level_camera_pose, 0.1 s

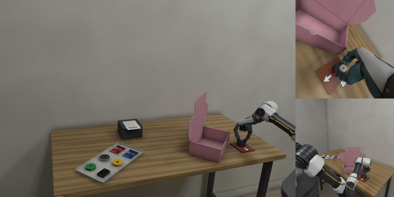R 550 655 1342, 1 100 0, -74 1 67, 29, tips 15 25 124, 24 69 125, 6 69 125, -10 40 66, -22 39 60. Base. Camera 1510, 1 32 95, 100 -4 0
R638664586501600500426501567029t500500500i500500500m500500500r500500500l500500500 B500500500

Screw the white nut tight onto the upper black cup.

R638664586500600500404500528029t499501500l501501499
